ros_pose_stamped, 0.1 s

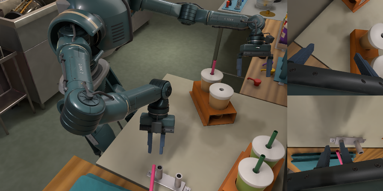R 342 -331 857, 6 -42 -90, 99 14 0, 27. L 661 102 936, 13 -56 -82, -97 -23 1, 110. Base. Camera 446 -857 1531, -21 75 -63, 96 27 0
right_pose: {position: {x: 0.3424, y: -0.3310, z: 0.8568}, orientation: {x: 0.639, y: 0.738, z: -0.142, w: 0.167}}
right_gripper: {position: 0.0266}
left_pose: {position: {x: 0.6605, y: 0.1019, z: 0.9356}, orientation: {x: 0.749, y: -0.589, z: 0.236, w: 0.191}}
left_gripper: {position: 0.1098}
base: {forward: 0.0000, left: 0.0000, turn_left: 0.000}

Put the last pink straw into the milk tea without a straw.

right_pose: {position: {x: 0.3427, y: -0.3320, z: 0.8578}, orientation: {x: 0.639, y: 0.737, z: -0.142, w: 0.167}}
left_pose: {position: {x: 0.6605, y: 0.1018, z: 0.9356}, orientation: {x: 0.749, y: -0.589, z: 0.236, w: 0.191}}
base: {forward: -0.0002, left: -0.0002, turn_left: 0.000}
